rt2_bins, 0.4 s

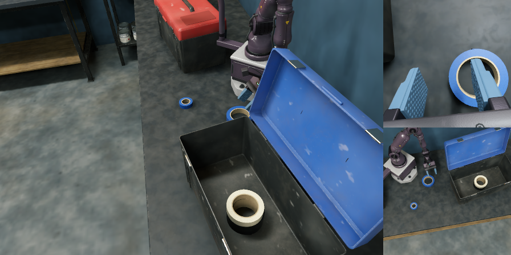R 267 83 125, 57 -41 -71, -59 -81 0, 56. Camera 1076 476 889, -54 -46 -70, -58 81 -8

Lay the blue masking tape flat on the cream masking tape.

0 123 130 112 127 127 127 104
